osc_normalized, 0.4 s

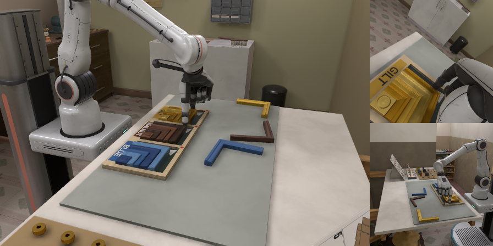R 471 98 41, -2 -3 -100, -9 100 -2, 84, tips 21 -5 177, 20 137 178, 9 64 89, -14 61 79, -31 59 72. Base. Camera 767 -878 472, -28 86 -42, 95 31 0

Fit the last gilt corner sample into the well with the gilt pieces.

[-0.006, 0.002, 0.055, 0.000, 0.000, 0.000, -0.24, 0.004, -0.014, -0.001, 0.003, 0.007, 0.000, 0.000, -0.006, 0.069, 0.001, -0.016, 0.053, 0.003, -0.010, 0.040, 0.000, 0.000, 0.000]
